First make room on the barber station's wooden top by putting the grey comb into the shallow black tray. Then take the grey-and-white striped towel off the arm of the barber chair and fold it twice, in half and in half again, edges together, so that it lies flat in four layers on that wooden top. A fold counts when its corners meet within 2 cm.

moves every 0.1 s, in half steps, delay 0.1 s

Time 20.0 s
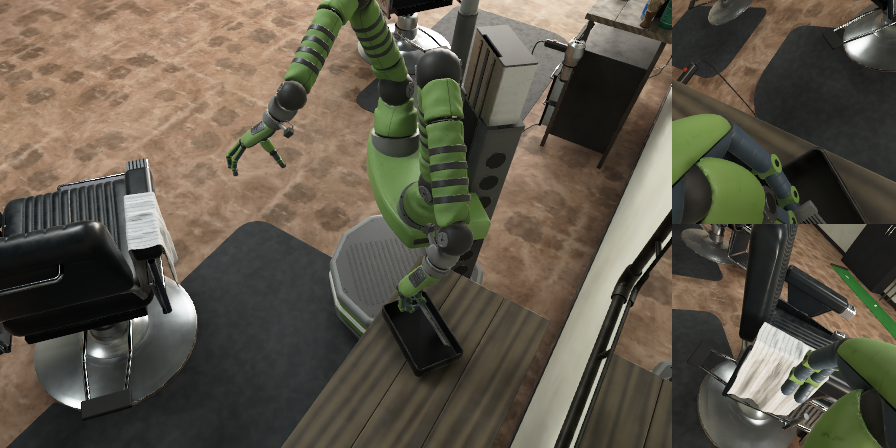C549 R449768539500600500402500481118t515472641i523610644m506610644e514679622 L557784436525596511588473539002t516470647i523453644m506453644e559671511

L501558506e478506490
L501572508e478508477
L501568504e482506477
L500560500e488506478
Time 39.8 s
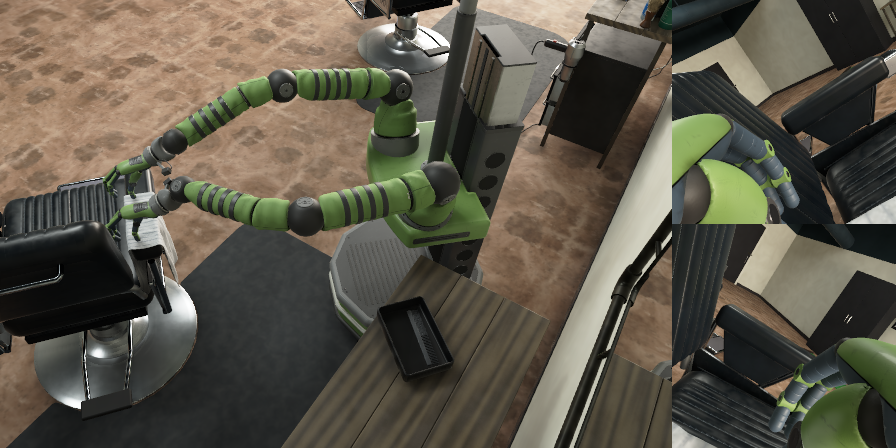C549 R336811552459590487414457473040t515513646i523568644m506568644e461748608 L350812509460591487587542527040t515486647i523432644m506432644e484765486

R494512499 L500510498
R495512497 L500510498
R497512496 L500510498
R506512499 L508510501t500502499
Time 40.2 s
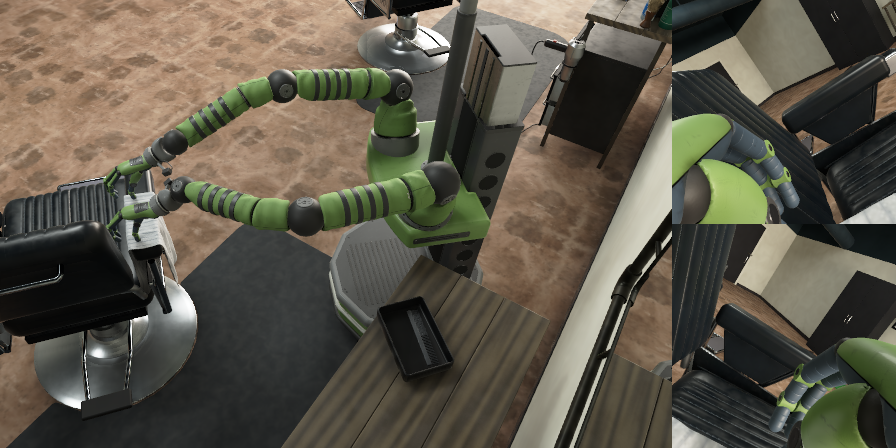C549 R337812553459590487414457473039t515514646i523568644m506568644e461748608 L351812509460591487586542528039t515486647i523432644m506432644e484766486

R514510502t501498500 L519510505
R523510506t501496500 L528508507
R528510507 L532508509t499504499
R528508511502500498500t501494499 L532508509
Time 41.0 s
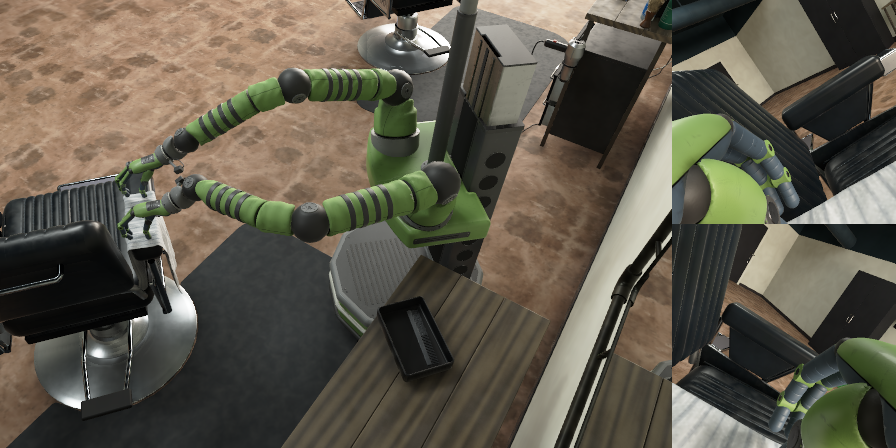C549 R346812556460591487414458472039t515515647i523568644m506568644e474735588 L360812512459590487586543528038t515485646i523432644m506432644e488763477

Rt500493499 L511510502t500506499
Lt500506499
hold
Rt499496499 Lt500506499
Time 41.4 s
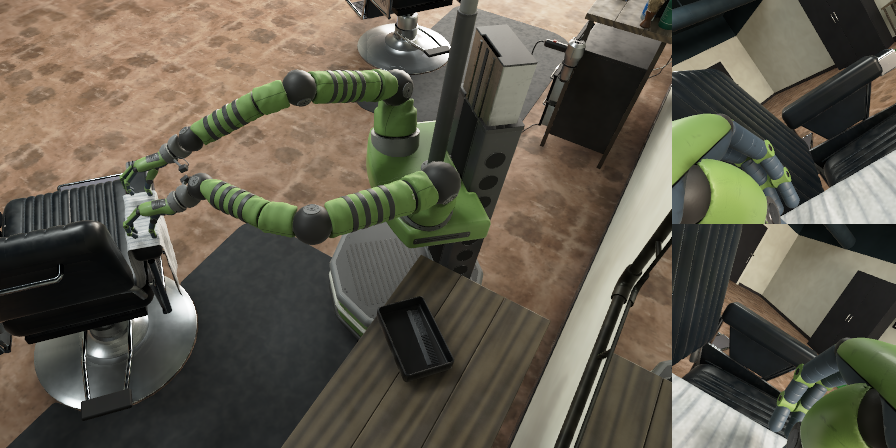C549 R348812556460591487414458472041t515512646i523568644m506568644e476735586 L362812512459590487586543528039t515486646i523432644m506432644e489762476

hold
R497504496t499497499 L500504498
R495492497 L499492496500502500500t500506499
R506484499500502502500 L508482501500502502500
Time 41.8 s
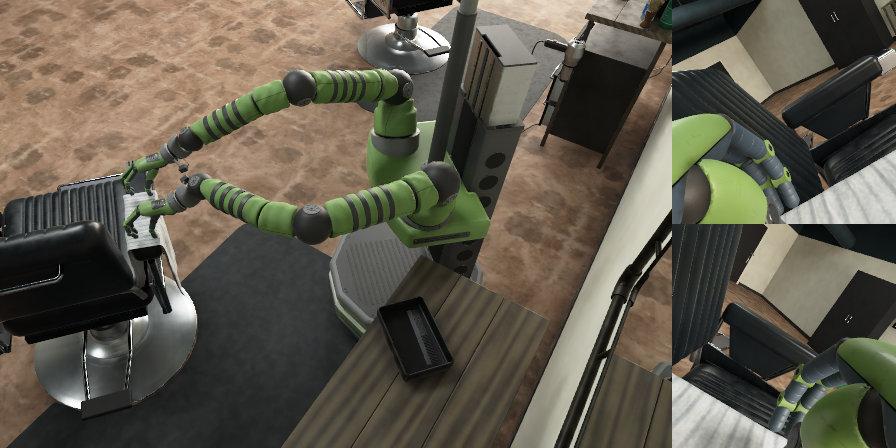C549 R348812556460591487414458472042t515512646i523568644m506568644e476735586 L362812512460591487586542528040t515487646i523432644m506432644e489762476

R523478506499502504500t500499500 L525476504499500506500
R544486509499500506500t500501500 L545484512497500509500t500499500e521482468
R555502515497500509500t500502500 L557502514497500509500t500497500e522492464
R551524515498500511500 L553526515497500509500t500497500e519508468
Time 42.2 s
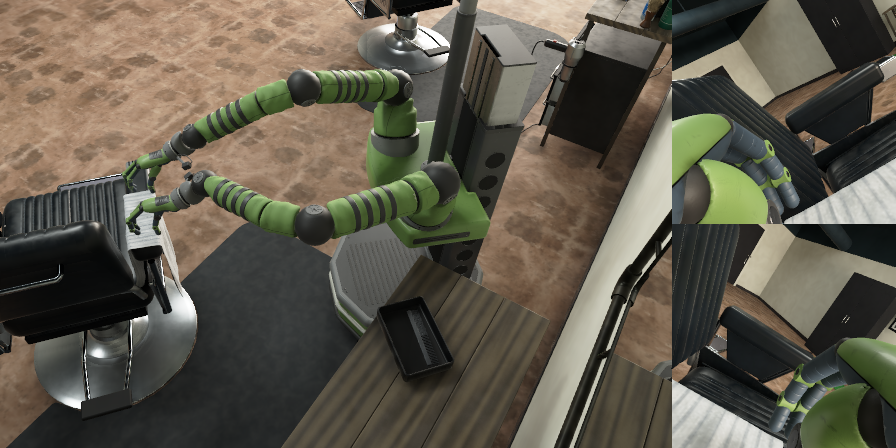C549 R352809557458590487414456473042t515511646i523568644m506568644e481732581 L366808513457589487585545527044t515490646i523432644m506432644e491759473

R537542512498502511500 L539544512497500509500t500498500
R517552507498502511500 L519556505497500509500
R500554500498500511500e514564461 L500558500497500509500
R485544495497500509500e500558478 L485546495
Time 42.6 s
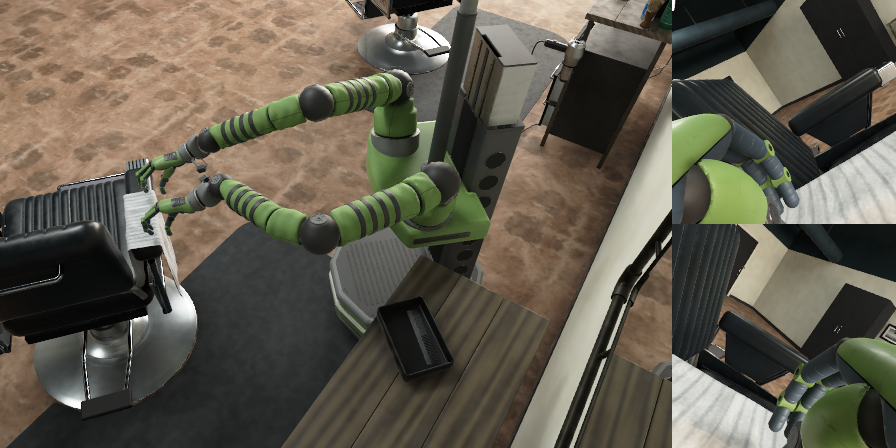C549 R359814560453587485417451474040t515513646i523568644m506568644e489737569 L373814516452587485583550526040t515487646i523432644m506432644e494763468

R476530490 L474530492499500504500
R474516490 L474516492
hold
hold
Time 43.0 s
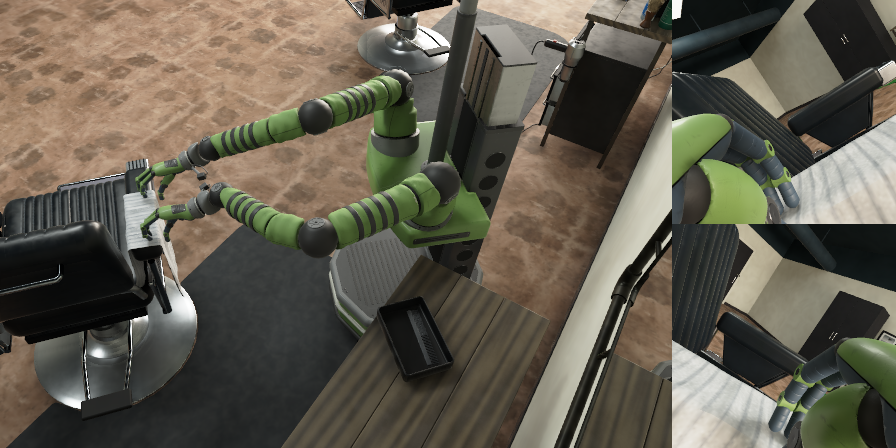C549 R356819559450585484419447475040t515513646i523568644m506568644e488746567 L370819515450585484581553526040t515487646i523432644m506432644e492767470

L497504496
hold
hold
hold
R497506496
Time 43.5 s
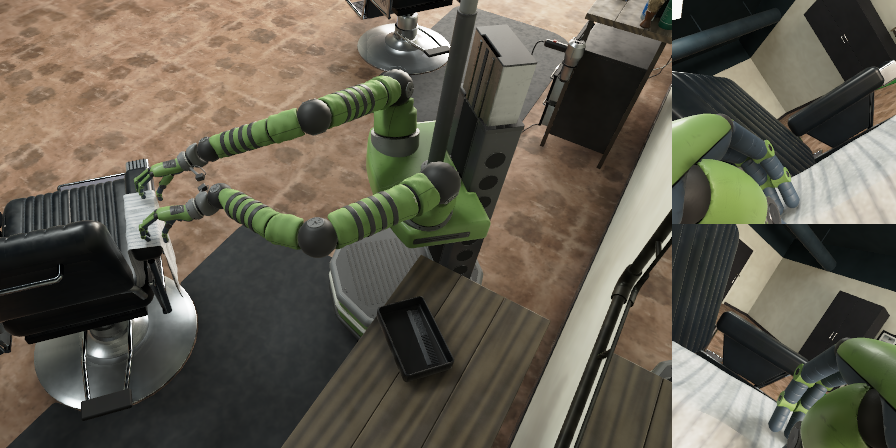C549 R355819559450585484419447475040t515513646i523568644m506568644e487746567 L369819514449585484581553526040t515487646i523432644m506432644e493767470

R495508497
R495508495
R495508497
hold
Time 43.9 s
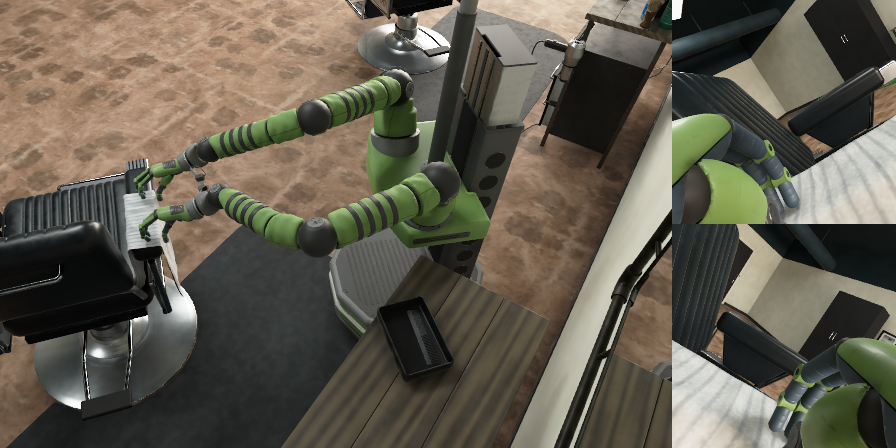C549 R355819558449585484419447475040t515513646i523568644m506569643e487747567 L369819514449585484581553526040t515487646i523432644m506432644e493767470

hold
R496508499 L493506497
R493510497 L489508496
R491512497 L489510496
R491514497 L489512496
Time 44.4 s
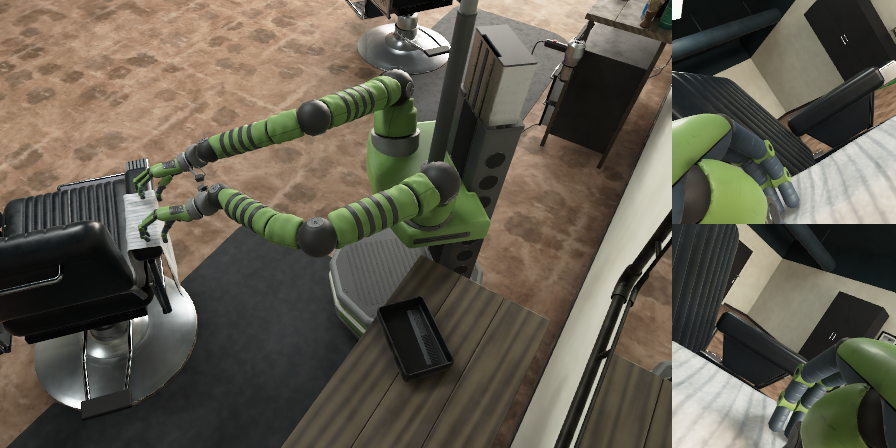C549 R355819558449585484419447475040t515513646i523568644m506569643e487747567 L369819514449585484581553526040t515487646i523432644m506432643e492767470

Ri500500499m500499501
R494514499
R496514499
Li500500499
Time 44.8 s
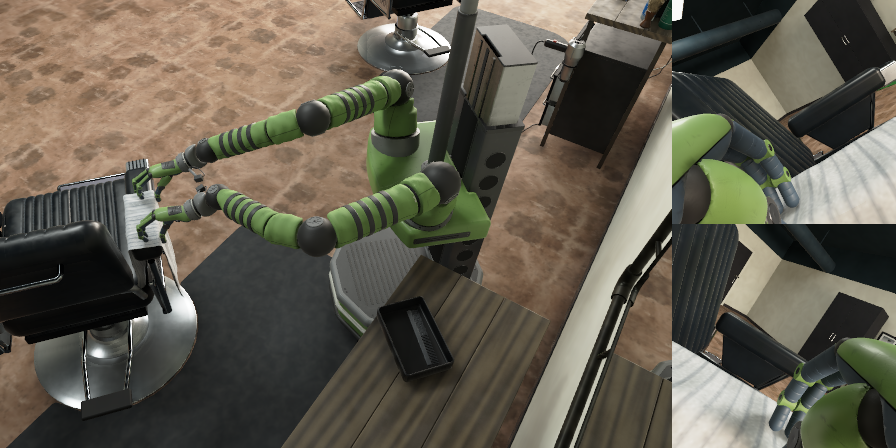C549 R354820558449584484419446475041t515513646i523568643m506569643e486748568 L368820514449584484581553525040t515487646i523431644m506431643e492768471

Ri500500501 Lm500500501
hold
R496516499m500498501 L498512498
R492518499501498496500 L495516497502500498500i500500501
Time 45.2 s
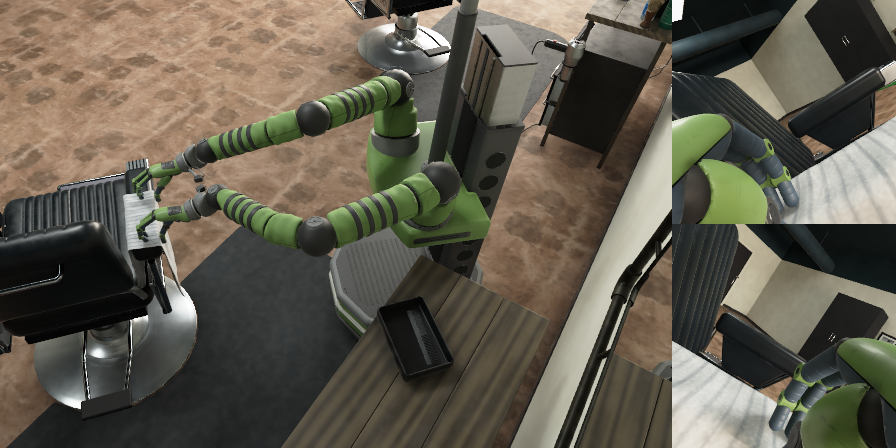C549 R354820558449584484420446475041t515513646i523569644m506569643e486748568 L368820514449584484581554525041t515487646i523432643m506431643e492768471

R491520497 L493518497m500501501
hold
R496520499 Lm501502501
Ri500499499
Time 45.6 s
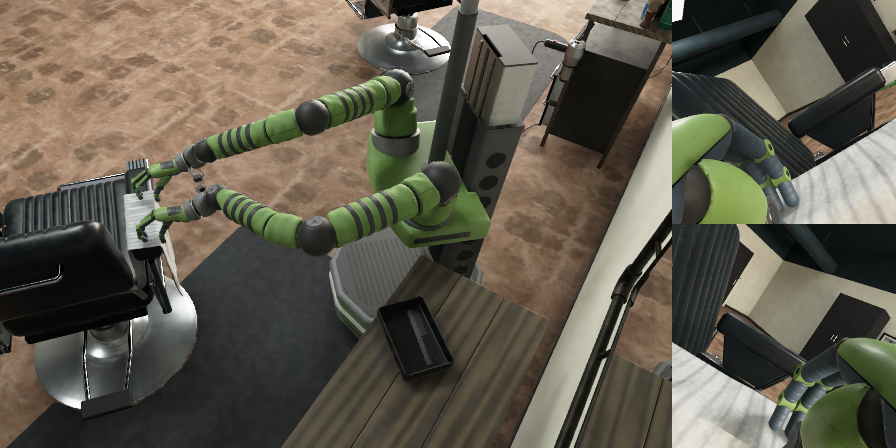C549 R353820558449584484420446474041t515513646i523569644m506569643e485748569 L367820514449584484580554525041t515487646i523431644m506430644e492768471

hold
L495518497501500496500
Ri500499500 Lm500503500
Lm499503500
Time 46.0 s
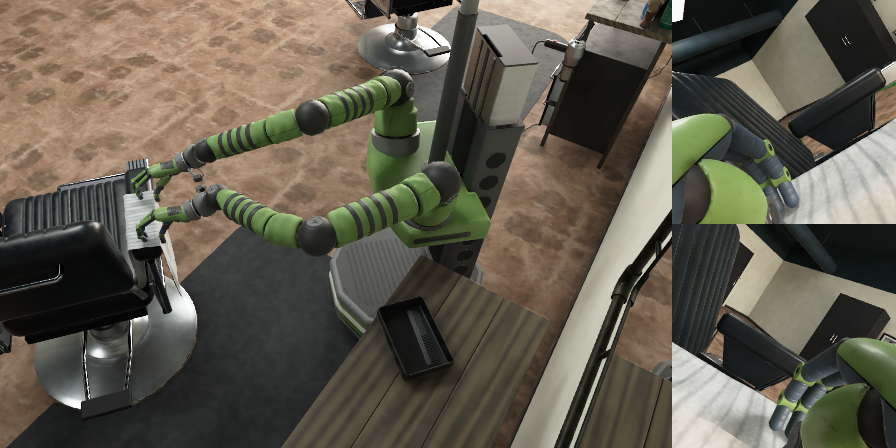C549 R353820558449584484420446474041t515513646i523568643m506569643e485748569 L367820514449584484580554525041t515487646i523432644m507430644e492768471

Rt500502500m500500501 Lt500498500i500503500m499502500
R496524499t500505500i500496500 L495520497t500495500i500505500m500501500
R496526499499500494500m500501501 L495524495501500496500
Rt500501500i500500501 L497524494t500499500i500502499m500501500
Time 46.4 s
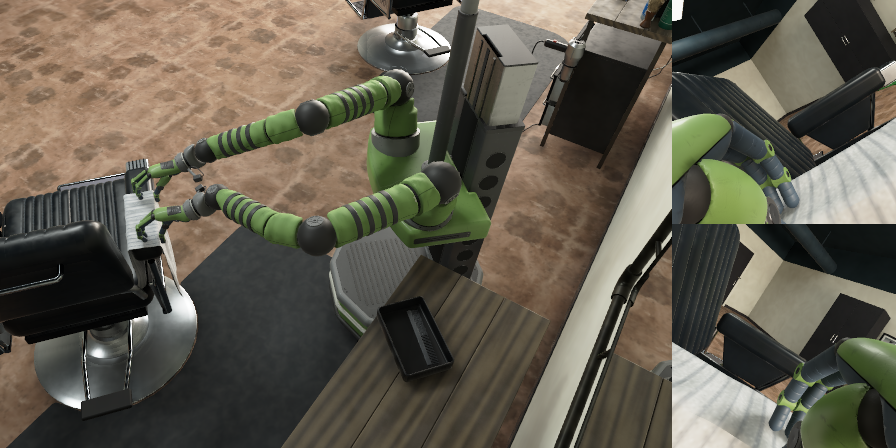C549 R353820558449584484420446474040t515514646i523569643m506569643e485748569 L367820514449585484581553525040t515486646i523432644m506430644e492768471

R498524498t500505500i499497499m500499500 L497522496t500494501i500505499m500503500
R500522498t500507501i499495499m500498500 L500520498t500493501
R502520500t501508501i499494499m500497500 L502518498
R502518500t501506501i500495499m500497501 L504516497
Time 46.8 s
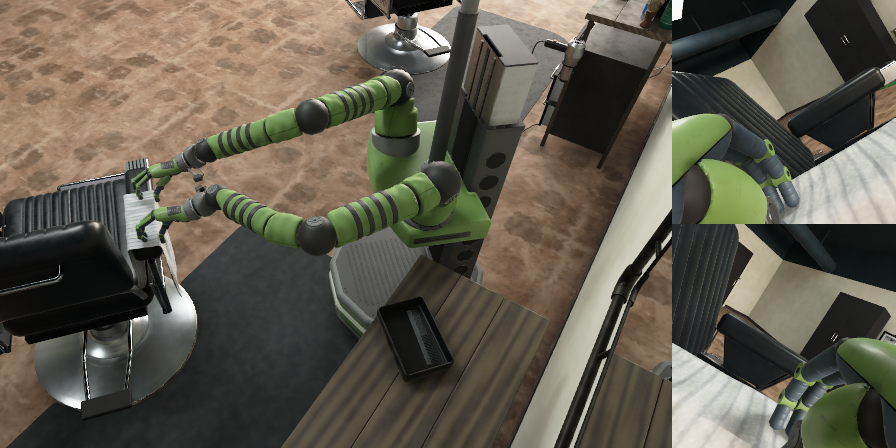C549 R354820558449585483419447475040t514515646i523570644m506570643e485748569 L367820514449585484581553526040t515485647i523432644m506430644e492768471

R502516502 L504516499m500504499
R504514501 L504514499
R504514501 L506512499
R504512501t500505500i499495499m500495499 L506512499
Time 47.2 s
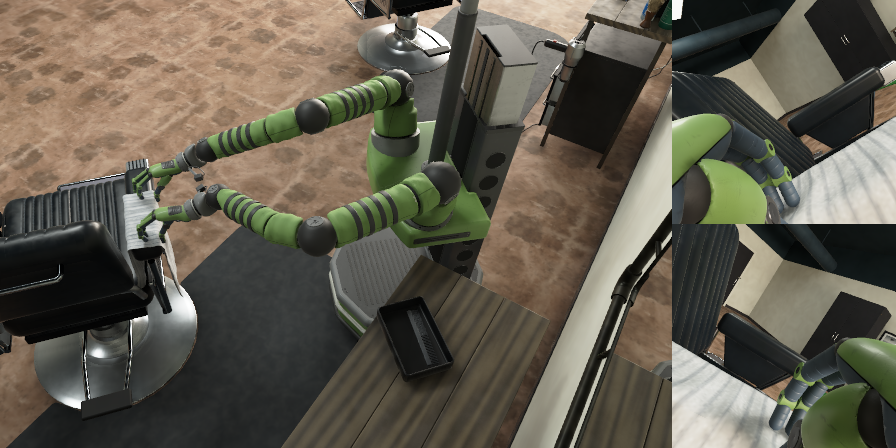C549 R354820558450585483419447474038t515518647i523569643m506572644e486747569 L368820514449585484581553526037t515483647i524431644m506430644e492768471

R504512501t500505500i499494499m500494499 L506510499t500496500i499507498
R504510501t500506500i499493499m500494499 L506508499t500495500i499507498m500504499
R506508501t500507500i499492499m500494499 L506508499t500495500i499508498
R506508501t500502500i500495500 L506506499t500494500i499508499m500504500
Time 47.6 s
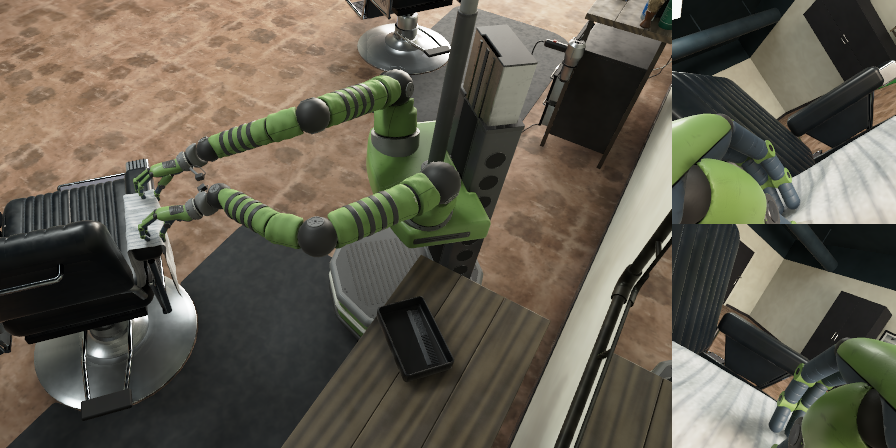C549 R355819558450585483419447474031t515522647i523567643m506569643e486746568 L369819514450585484581553526030t515478647i523434643m506433643e492767470

R506506501502502498500t500501500i500495500m500495500 L506504501t500495500m500504500
R507506503t500501500i500495499m500496500 L506504501t500499500i500505500
R507504503t500502500i500494499m500496500 L506502501t500499500i500505500m500503500
R507502503502500498500t500504500i500494499m500496500e506490497 L506502501t500498500i500505499m500503500
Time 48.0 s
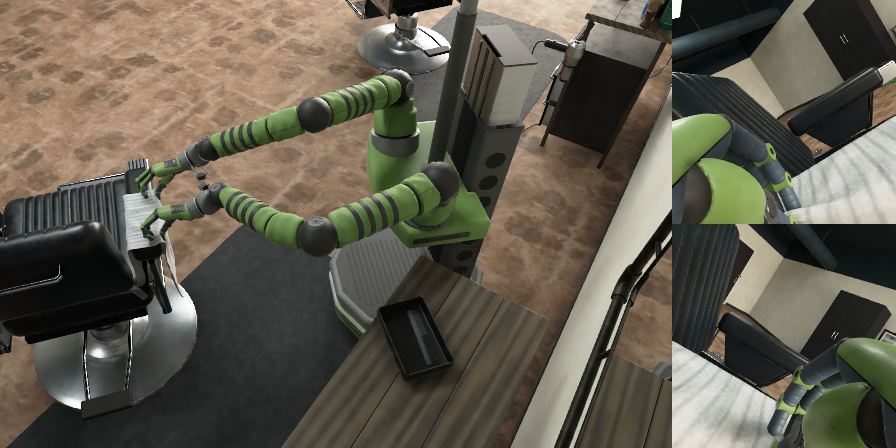C549 R357819559450585484419448475023t515525647i523563643m506565643e488745568 L371819515450585484581552526020t515473647i523439643m506438643e493766469

R504500501t500505500i499495499m500496500 L506500501t500496500i499506499m500503500
R504500501t500506500i499494499m500495499 L506500499t500494500i499506499m500503500
R504500501t500507500i499494499m500495499 L506500499t500503499i500499501m500500501
Rt500507499i500494499m500495499 Lt500500499i501502501m500504501
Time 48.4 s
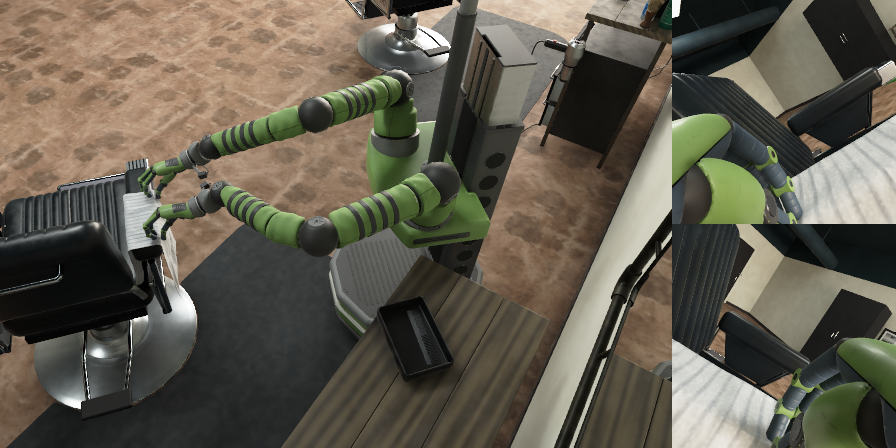C549 R358818559451586484418448474014t515530647i522558642m506561643e489744567 L372818515450585484581552526012t515470647i522445643m506441643e493765469

Rt500507499i500494499m500496500 Lt500499499i501502501
Rt500506499i500495499m500496500 Lt500496499i500504500m500505500
Rt501506499i499494499m500495500 Lt500496499i500505500m500505500
Rt501506499i499493499m500495499 Lt500495500i500505500m500505500
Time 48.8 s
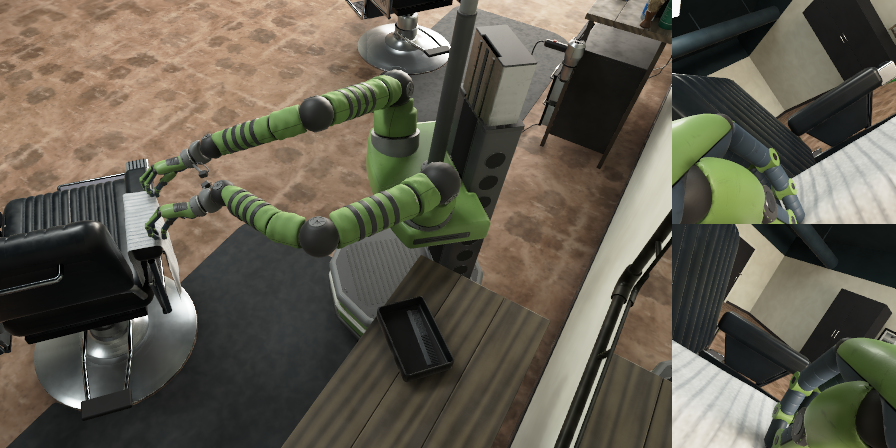C549 R358818560451586484418448474000t515538646i522552642m506555642e489743567 L372817515450585484581552526007t515468646i523447644m506445644e493765468

Rt501507499m500495499 Lt500495500i500505500m500506500
Rt501508499i499492498m500495499 Lt500495499i500506499m500506499
Rt501505500i500494499m500497500 Li500506499m500506499
R498504498t501502500i500496500 L498504498500500500500t500496499i500504499m499501499
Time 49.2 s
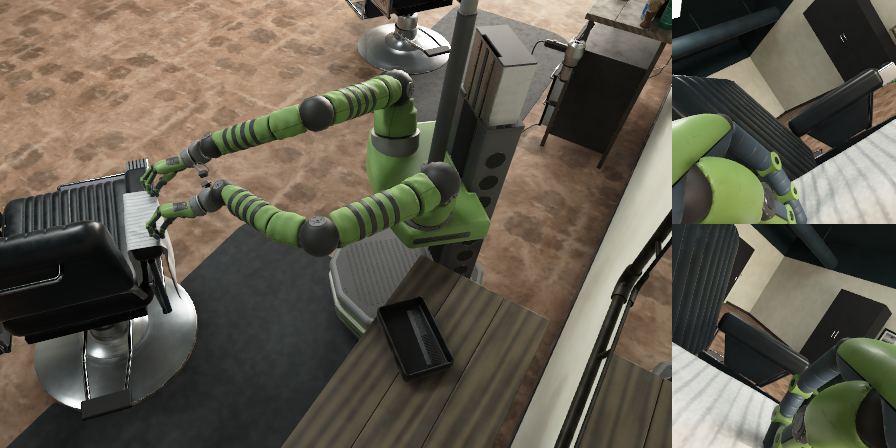C549 R358817560451586484418448474000t515538646i522550643m506552642e489743567 L372817515450585484581552526000t515464646i524451644m507449645e493765468

Lt500498500i499502499m499502499
Ri499496499 Lt500494500i498505498m499504499
Rt500504500m500498500 Lt500489499i497508497m500505498
Lt501486498i498509496m500505497
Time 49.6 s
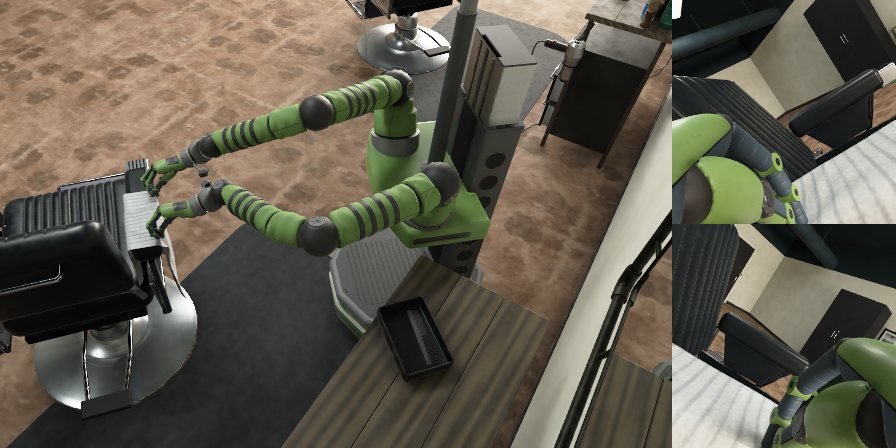C549 R358817560451586484418448474000t515537646i523549644m506550643e489743567 L372817516450585484581552526000t515463645i524452644m506451644e493765468

hold
Rt501505499
Rt501506499i499495498m500497499 Lm500505498
Rt501507499
Rt501509499i499494497m500496499
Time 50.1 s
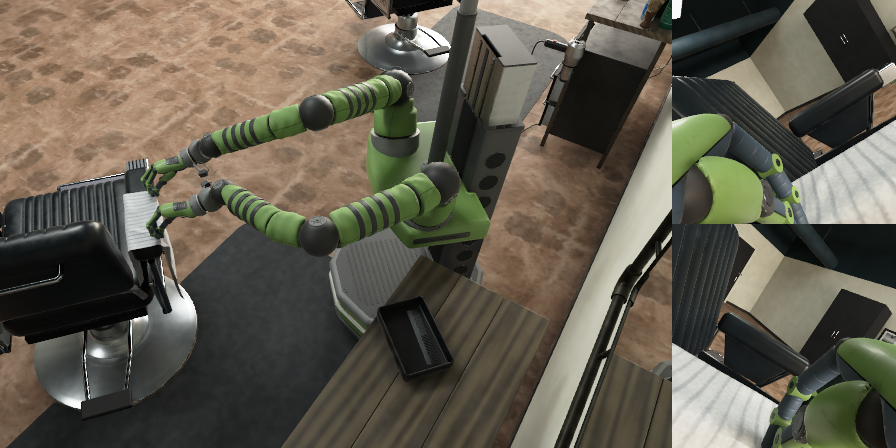C549 R358817560451586484418448474000t515537646i523548643m507550643e489743567 L372817515450585484581552526000t515461645i524454644m506451644e493765468

Rt501510499i499493497
Rt501512499
Rm499496499
R497506496500500500500t501509499i498495498m499497499 Lt501490499i498506497m500503498
R497506496500500502500t500497501i499504500m500505500 Lt500503501i499495499m500495499
R498506498501500504500t500483501i500516500m500515500 L498504498t500519502i500483500m500486500
R498504498t500477501i500520501m500515500 Lt500525501i500481500m500486500
Rt500481500m500513501 Li500484501m500486501
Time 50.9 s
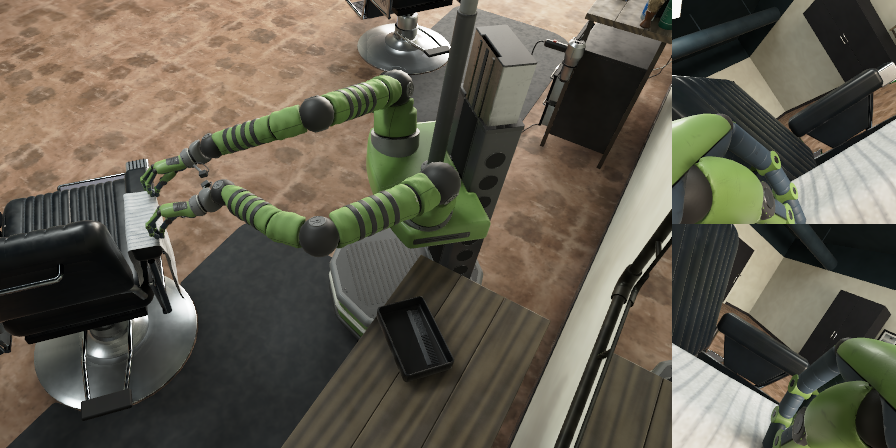C549 R358817560450585484419448474007t515532646i523553643m506556643e489744567 L372817515450585484581552526005t515466646i523448643m506446643e493765468

hold
hold
R497506496m500501500 L497506496
R497508496 L497508496
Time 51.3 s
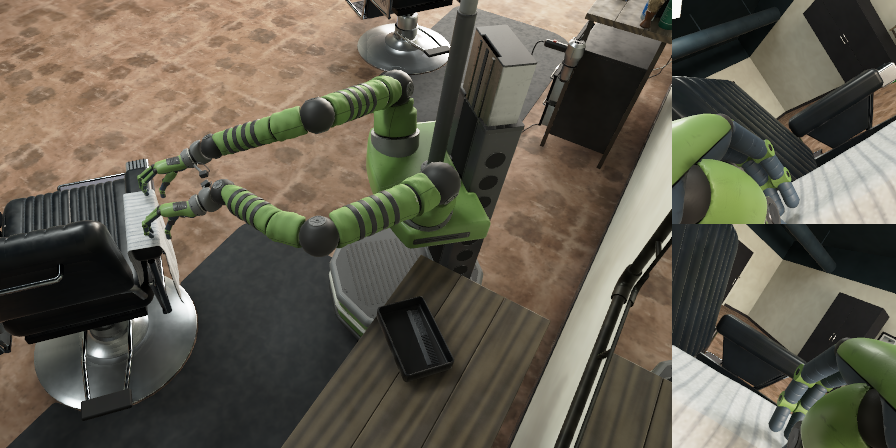C549 R358817560449585484419447474039t515514647i523568644m506568644e490744566 L372817516450585484581552526039t514486646i523432644m506432644e493764468

R497510496 L497512496
R497510496 L497512496
R497510496 L498512498
R497510496 L498512498
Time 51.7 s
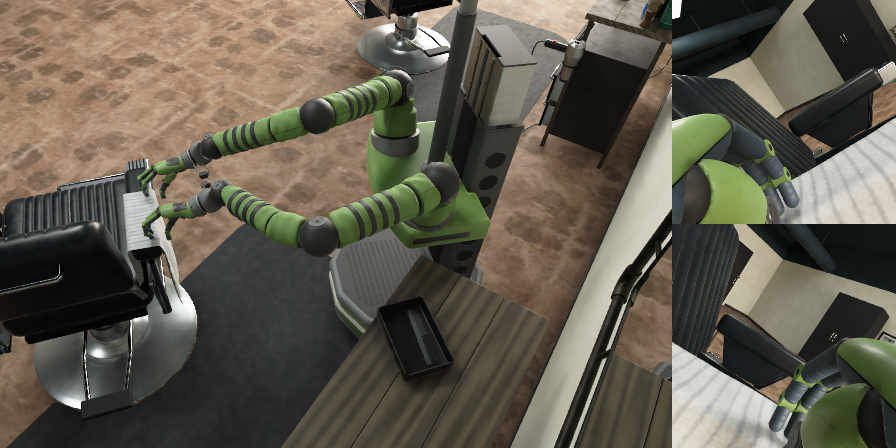C549 R358818560449585484419447474040t515513646i523568644m506569644e490745566 L372818515450585484581552526039t514486646i523432644m506432644e493765468

R497510496 L498512498
hold
hold
L500506498
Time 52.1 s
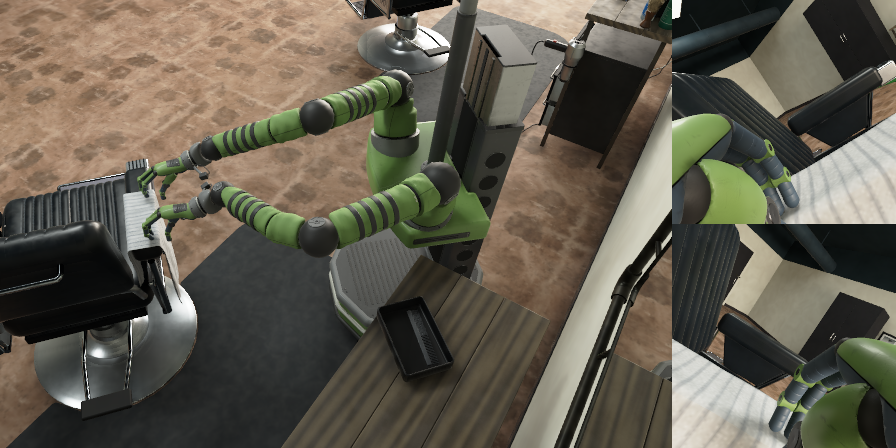C549 R358819559449585484419447474040t515513646i523568644m506569644e489745566 L372819515450585484581552526039t514486646i523432644m506432644e493766469

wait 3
R493506497 L493506497500500502500
R491508497 L491508495
R491512497 L491512495
R493514497 L493514497
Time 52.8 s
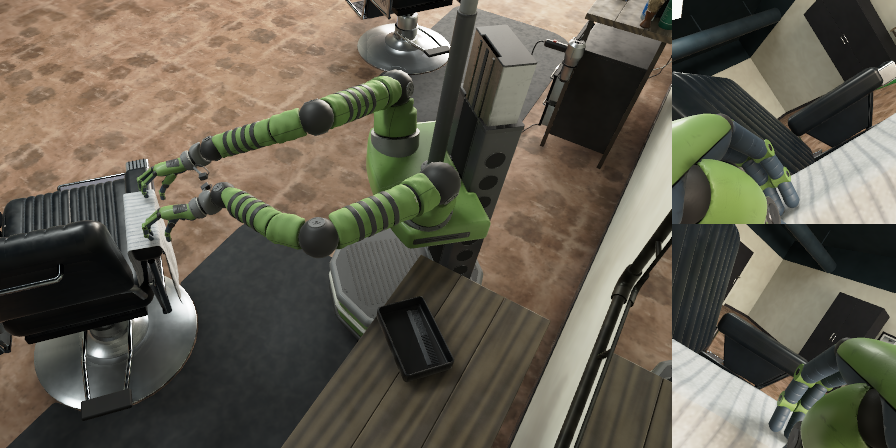C549 R357819559449585484419447474040t515513646i523568644m506569644e489746566 L371819515449585484581553526039t514486646i523432644m506432644e493766469

R495512497
R493512497 L493512497
R489512496500500498500 L489512496
R485510495 L484510493
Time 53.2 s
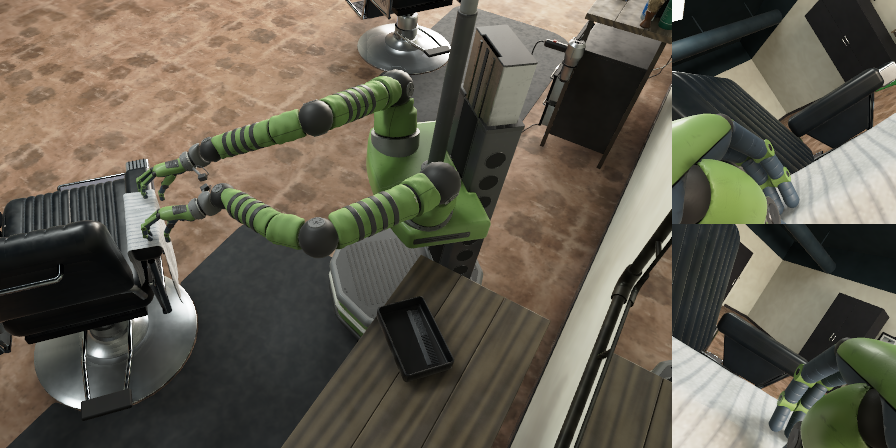C549 R357820559449584484420446474040t515513646i523569644m506569644e488747566 L371819515449584484580554526040t514486646i523432644m506431644e493767469

R481510493m500499500 L483510493
R481510493 L480510491m499501500
R483510493i501499499 L483510493
R485510495 L484510493
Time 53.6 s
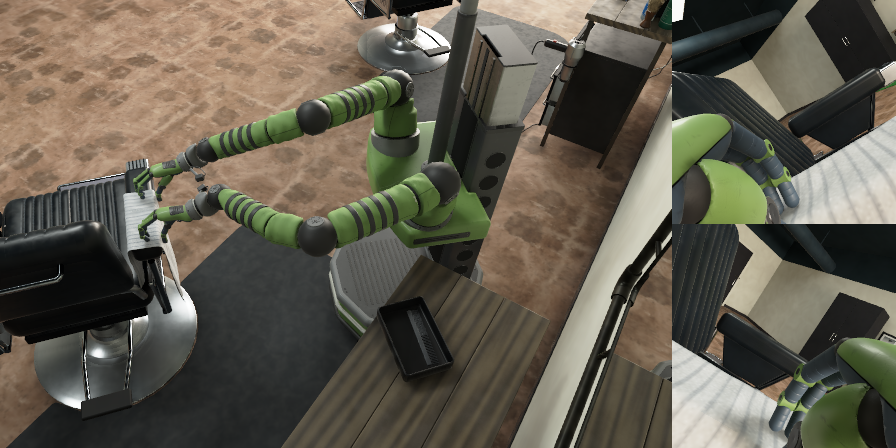C549 R354820558449584484419446475040t515513646i523569644m506569643e486747568 L368820514449584484580554525040t514486646i523432644m506431643e492767470

Rm500499501
Lm500500501
Lt501499500
R495512497i499501501
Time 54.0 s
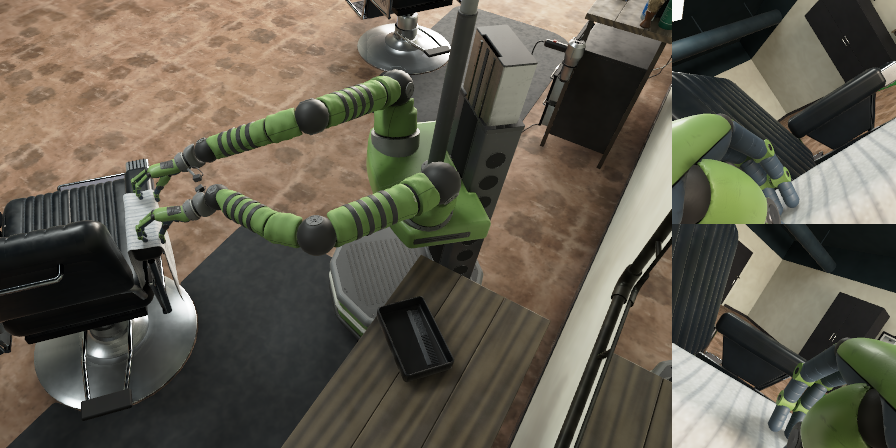C549 R353819558449585484419447475041t515512646i524568643m506568643e485748569 L367819514449584484581554525041t514488646i523432644m505432643e492767471

Lm501499502
Rt501502500
Rt501503500i500498500m500498501 Lt501497500i500502500m501501501
Rt500505501i500494500m500496501 Lt500495500i500505500m500505500
Rt500501500m500499501 Lt500499500
Ri500494500m500501500 Li500505500m499500500
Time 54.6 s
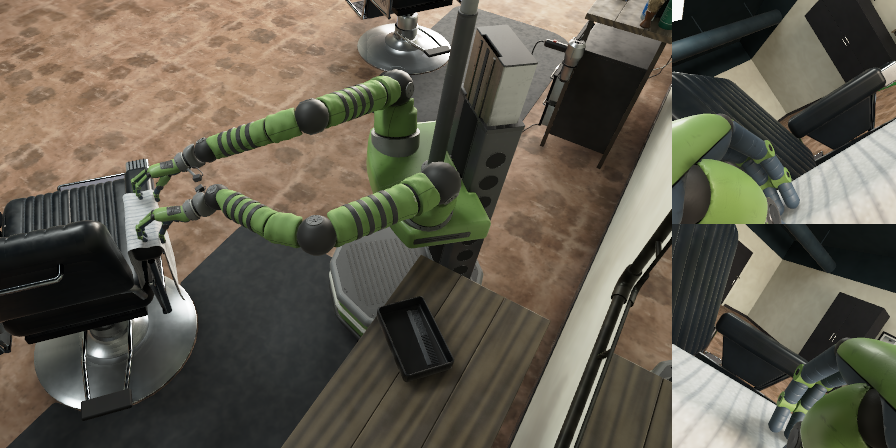C549 R353819558449584484419446475040t515512646i523566644m506567644e485748569 L367819514449584484580554525039t515488646i523434644m506433644e492767471

Rt500501500i500498499m500499500 Li500506500m500499500
Rt500506501i500495498m500498499 Lt500499500i500501499m500501500
Rt500507501i499494498m500497499 Lt500494501i500504499m500502500
Rt501508501 Lt500493501i499505498m500503499
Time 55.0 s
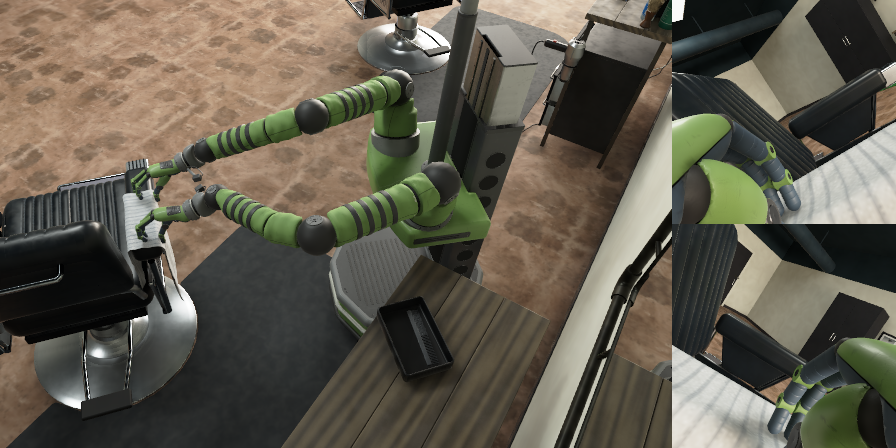C549 R353819558449584483419446475039t514512646i523565644m506567643e485748569 L367819514449584484580554526040t515489646i523434644m506433644e492767471

Rt501507501 Lt500491501i499506498
Lm500503499
R498512498i500495499 L497512496t501490501i499506499
L499512496t501489501i499506499m500503500
R500510500 L499510496t501488501i499507498
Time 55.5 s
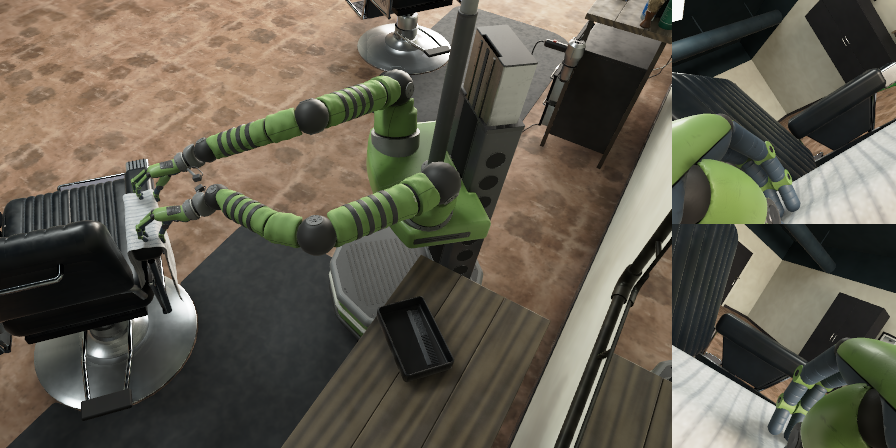C549 R353819558449584483419446475039t514512646i523565644m506566643e485748569 L367819514449584484580554526038t514488646i523436643m506434643e492767471

L499510496t501492501i500505499m500502500
R502510500 L499510496t501491501i500506499m500503500
Rt500507501i499495499m500498500 L499510496t501490501
R502508498t500508501i499494499 L500510498t501489501i499507499m500503499
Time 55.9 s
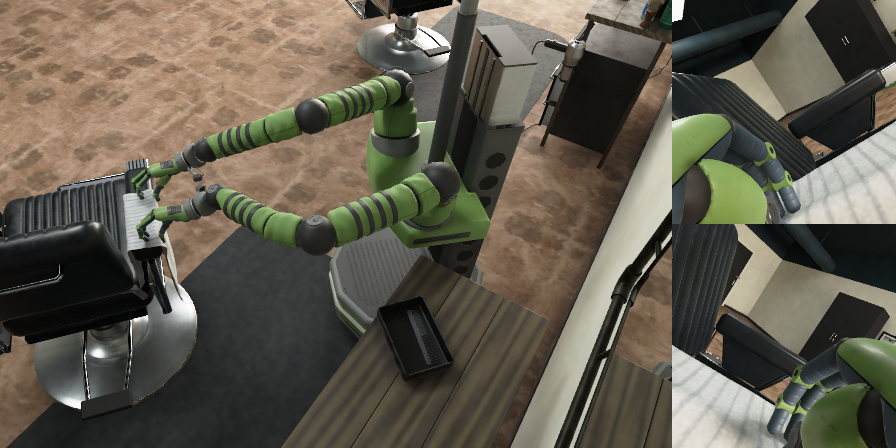C549 R353819558449585483419447475036t515514647i523565644m506566643e486747569 L367819514449584484580554526033t515485646i523438643m506436643e492767471

R500508498t500508501i499493499m500497500 L500508498t501488501i499507498m500504499
R500506498t501509500i499493498 L502508498t501487501i499508498
R500508500t501507500 Lt500491501i500505499
R502506500t501504500i500496499 L499508496t500491500i500505499
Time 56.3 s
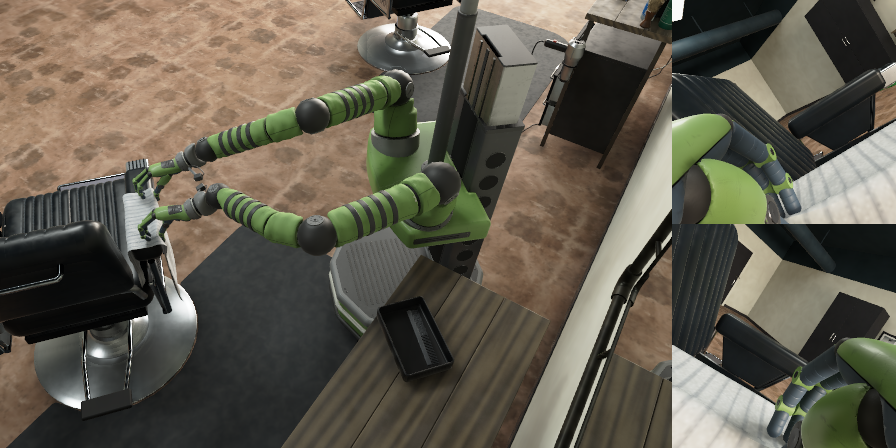C549 R354819558449585484419447475030t515517647i523561643m506564643e486746569 L368819514449584484581554526026t515482647i522441642m506439642e492766470

Rt500504500i500497500m500498500 L499508496t500495500i500503500
R502506498t500504500i500496500 L500508498t500493500i500504499
R500506498t500506501i499495500m500497500 L500508498t500492500i499505499m500502500
Rt500507501i499494499m500496500 Lt501491500i499506498
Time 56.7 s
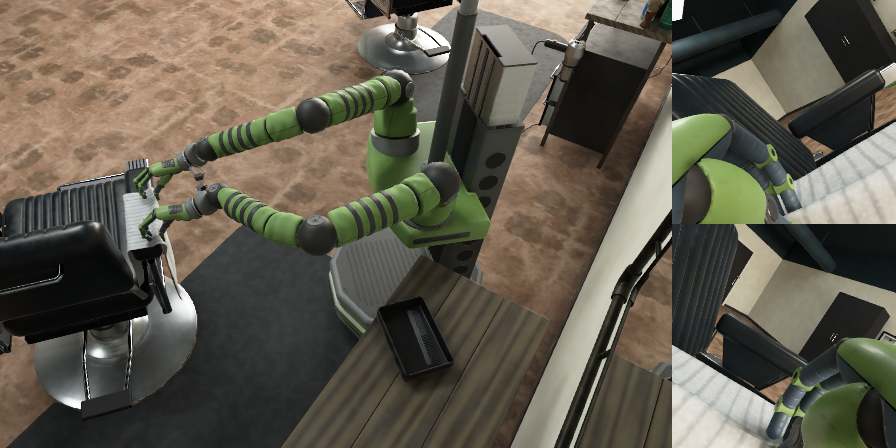C549 R354819558449585484419447475027t515520647i523561643m506562643e486746569 L368818514449585484581553526025t515480647i523441643m506440642e492766470

Rt500508500i499493498 Lt501490501i499507499m500503500
Rt501509500i500493498m500497499 Lt501489501i499508499m500503500
Rt501507500 Lt501488501m500503500
Rt500504500i500497500m500498500 Lt501494500i500504499m500501500
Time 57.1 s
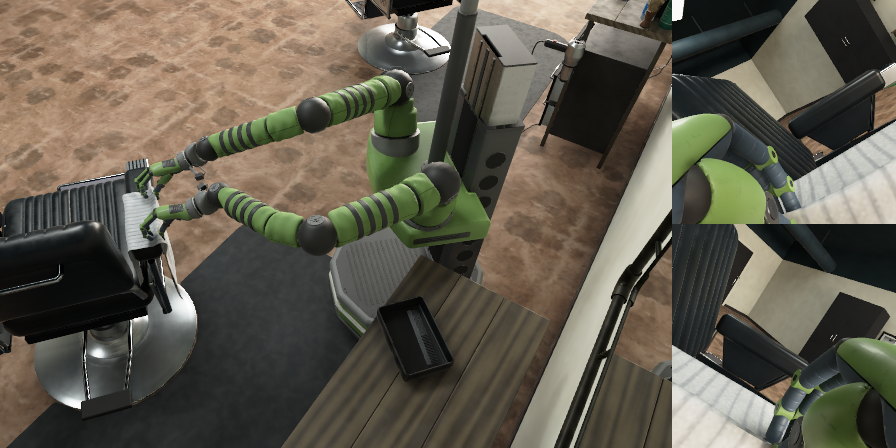C549 R355818558449585484419447474021t515522647i523557643m506559643e487746568 L369818515449584484581553526019t515478647i523445643m506443642e492766470

Lt500496500
R498510498 Lt500495500
Rt500505500i500497499m500499500 L497510496t500494500
R500508498i500496499e507500493 L499510496t500493500
R500508500t501505500m500498500e505498495 L502508498t501491500i499504499m500501500
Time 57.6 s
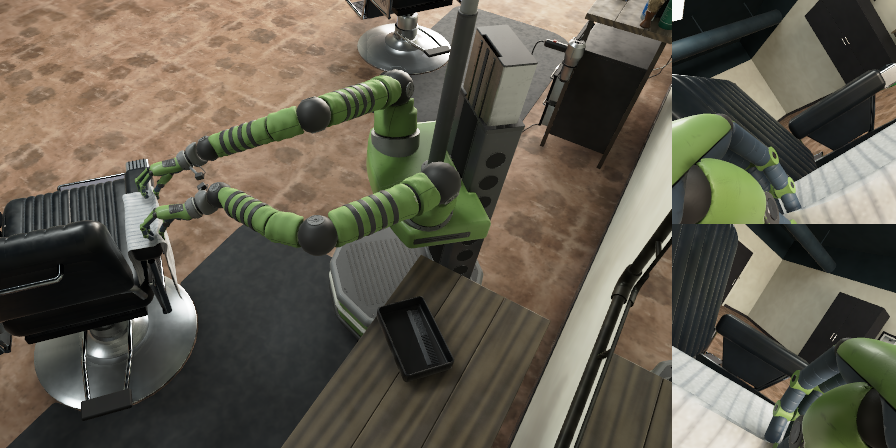C549 R355818558449585483419447475020t515522647i523556643m506558643e487746568 L369818515449585484581553526019t515478647i523445643m506444642e492766470

Lt501490500i499505499
R502506500t501505501i499496500m500498500 L502506498t501490500i499506498m500502500
Rt500506501i499496500m500498500 Lt500489500i499507498m500503500
R502506498t500507500i499495499m500497500 L500506498t500488500i499507498m500503500
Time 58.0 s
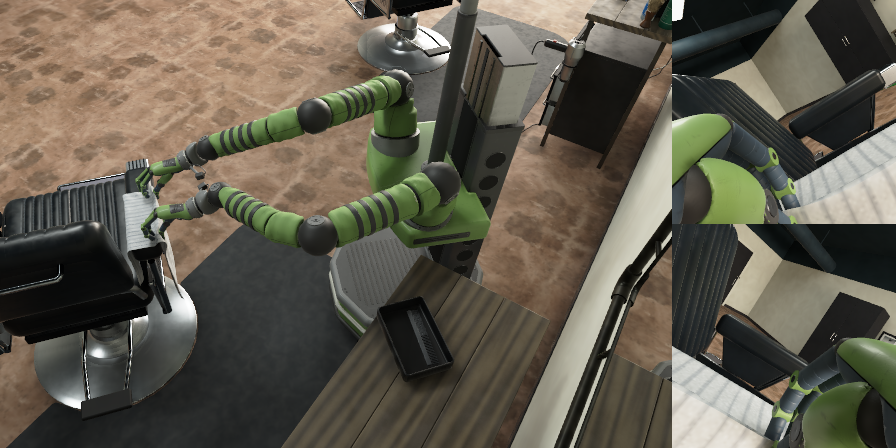C549 R355818559449585484419447475017t515524647i523555643m506557643e487746568 L369818515449585484581553526014t515475647i523447643m506445642e493766470

R502506498t500507500i499494498 L500506498t501487500i499507498m500503499
Rt500508500i499494498m500498499 L500506498i499506499m500503500
R500506500t501509500i499494498m500497499 L499506496t501490500i500505499
R500506500t501505500i500496499m500498500 L499506496t501495500i500502501m500500501
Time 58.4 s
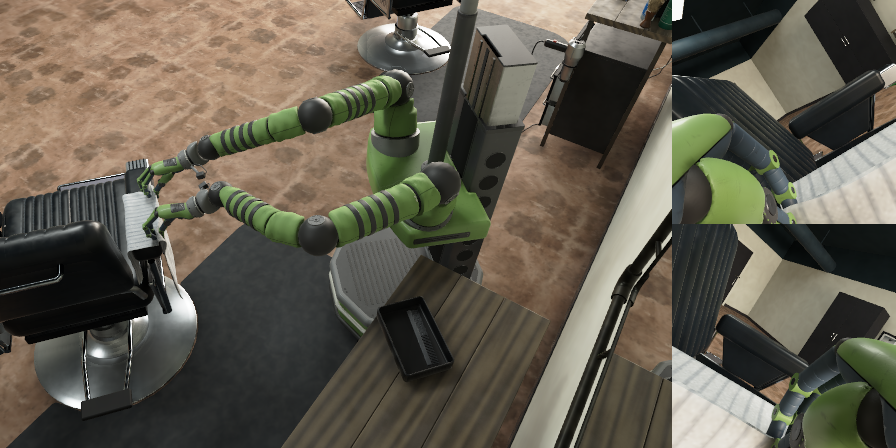C549 R356818559449585484419447475010t515528647i523552643m506554643e488745567 L370817515449585484581553526006t515471647i522451642m506449642e493765469

R500504500t500503500i500498500 L499506496m500500501
R502504498i500498500 L500506498t500494500i500502500m500501500
Rt500504500i499497500m500499500 L502506498t500493500i500503499
R502504498t500505500i499496499m500498500 Lt500492499i500504498m500502499
